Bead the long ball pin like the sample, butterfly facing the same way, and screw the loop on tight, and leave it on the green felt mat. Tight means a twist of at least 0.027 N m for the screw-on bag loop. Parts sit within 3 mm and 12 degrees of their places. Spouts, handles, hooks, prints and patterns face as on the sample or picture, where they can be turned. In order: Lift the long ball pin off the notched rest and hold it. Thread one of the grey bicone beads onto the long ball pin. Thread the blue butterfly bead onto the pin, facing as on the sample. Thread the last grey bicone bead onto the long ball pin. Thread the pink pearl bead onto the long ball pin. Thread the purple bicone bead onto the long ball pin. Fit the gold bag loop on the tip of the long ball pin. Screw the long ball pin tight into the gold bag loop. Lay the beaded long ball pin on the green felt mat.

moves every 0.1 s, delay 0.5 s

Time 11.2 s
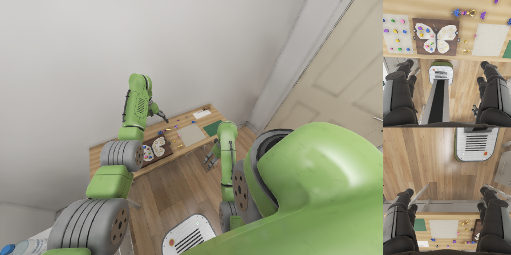C549 R538665336500600500414500449126t518426647i518574647m482574647r482426647e538629263 L447634373500600500586500551126t518574647i518426647m482426647r482574647e449586298

R500499499 L500499498
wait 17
L499499498t500499500i500501500m500501500r500499500
R499500500500499500500t500506500i500494500m500494500r500506500 L495500499502500501500t500494500i500506500m500506500r500494500
R499501504500498500500t500512500i500489500m500489500r500511500 L488502500504500503500t500488500i500512500m500512500r500488500
R499503513500495500500t500511500i500489500m500489500r500511500e500500514 L472505503509500507500t500489500i500512500m500512500r500488500
R498505523501490500500t500509499i500490499m500490499r500510499e500499522 L454507506514500512500t500491500i500511500m500511500r500489500
R497509534501483500500t500506500i500489500m500489500r500511500e500500531 L434505505517501520500t500494500i500511500m500511500r500489500
R496511543501478500500t500505500i500489500m500489500r500511500e500501540 L420499504518501526500t500495500i500511500m500511500r500489500e493525488
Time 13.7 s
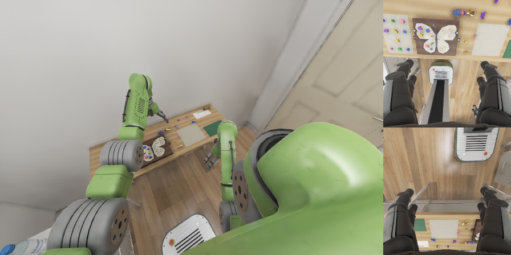C549 R538665336500600500414500449126t518426647i518573647m482573647r482427647e538629264 L447634374500600500586500551126t518573647i518427647m482427647r482573647e449587297

R496512547501473500500t500505500i500488500m500488500r500512500e499502545 L415489502517502531500t500495500i500511500m500511500r500489500
R497511548501470500500t500507500i500489498m500489498r500511498 L418479501515503533500t500493500i500511497m500511497r500489497
R498513546501469500500t500508500i500489493m500489493r500511493 L424470499513505536500t500492499i500511492m500511492r500489492
R498510547502468500500t500508500i500488487m500488487r500512487 L431457501511505539500t500491500i500512487m500512487r500488487
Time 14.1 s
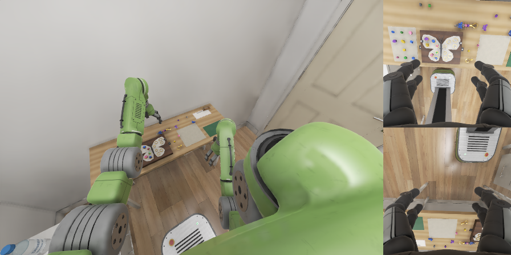C549 R537667343500600500420500441102t518440647i518559647m482559647r482441647e537629272 L432636376487598514586504551102t518559647i518442647m482442647r482558647e445598292

R498512546502468500500t500509497i500488486m500488486r500512486 L442450501509506540500t500491497i500512487m500512487r500488487
R498512546502469500500t500509494i500489491m500489491r500511491 L453443503508508541500t500491493i500511491m500511491r500489491
R499512546501471500500t500509490i500489496m500489496r500511496 L466438505506509541500t500491490i500510496m500510496r500490496
R499511545502474500500t500511487i500491499m500491499r500509499 L478435507504510542500t500489487i500506499m500506499r500494499
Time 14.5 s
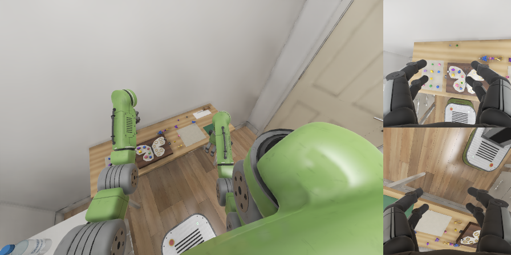C549 R536672363500600499448499414080t518448647i518544646m482544646r482456646e538629291 L398630378450579535581529551079t518552647i518456645m482456645r482544645e441608284

R500509538502480500500t500511490 L493433510502512542500t500490491i500505500m500505500r500495500
R500507529502486499500t500508495 L506436513501513542500t500492495i500504500m500504500r500496500
R500503518502492499500t500507498i500498500m500498500r500502500 L520439515500514542500t500494499
R499501508502496500500t500507500i500499500m500499500 L531445516498515542500t500495500
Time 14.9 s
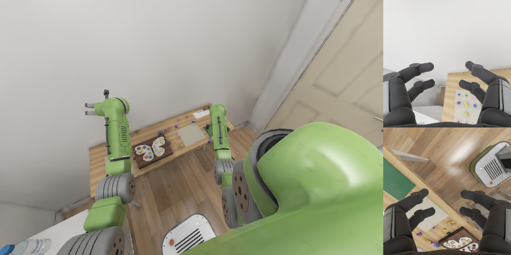C549 R535678382499600499490499401053t518460642i518529631m482529631r482471631e537628309 L374608380421537549560563549052t518539642i518471631m482471631r482529631e439614279

R500499502t500505499i500497499m500497499r500503499 L542453517496516541500t500496500
Rt500508497i500489495m500489495r500511495 L549463518495516540500t500494498i500504498m500504498r500496498
Rt500500499i500499499m500499499r500501499e500498502 L553475518494516537500t500498499i500501500m500501500r500499500e498502501
Rt500499501i500503501m500503501r500497501 L552485517493516534500t500498499i500504499m500504499r500496499
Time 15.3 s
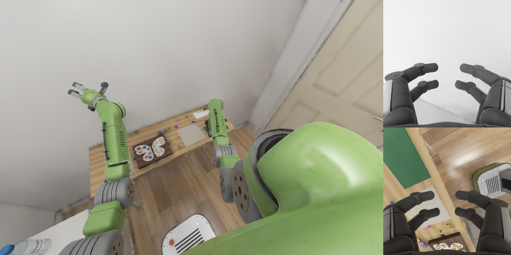C549 R535682397500600499516499401033t518472631i518522631m482522631r482478631e537624320 L373581385423490563524587543034t518527631i518478631m482478631r482522631e438617276

L551492514493515532500t500500501i500498501m500498501r500502501
Rt500500501 L552500510492515531500
L554509508491515532500
L556520506488517534500
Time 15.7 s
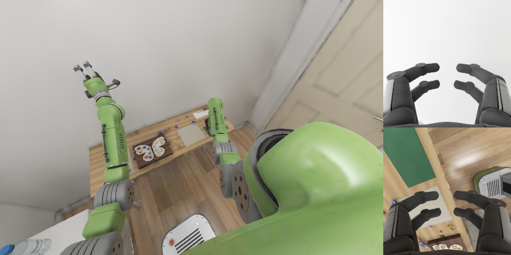C549 R535682399500600500518500402019t518481629i518515628m482515628r482485628e537623321 L391562394453460578481591536025t518521630i518480630m482480630r482520630e438618276

R499499498 L555532504486517535500
L549544499484517536500
L542553494483517536500
L532561487481517535500
